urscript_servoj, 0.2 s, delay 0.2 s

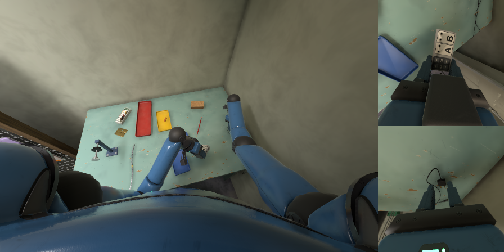R joints 0 38 51 -13 -104 138, 591 -266 49, -26 -22 -94, 65 -76 0, 32. L joints -28 -4 126 28 -106 20, 344 -35 143, -2 -49 -87, -33 -82 47, 44. Torso joints 700. Base. Camera 100 5 812, 53 4 -85, 8 -100 0
servoj([0.0016, 0.6660, 0.8864, -0.2319, -1.8193, 2.4085]) # right
rq_move(168) # right
servoj([-0.4849, -0.0640, 2.1949, 0.4801, -1.8556, 0.3431]) # left
rq_move(135) # left
set_torso([0.700])
set_base([0.000, 0.000, 0.0000])

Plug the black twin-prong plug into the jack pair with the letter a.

servoj([0.0139, 0.6563, 0.8177, -0.2336, -1.7385, 2.4060]) # right
rq_move(176) # right
rq_move(162) # left
set_base([0.000, 0.000, 0.0002])
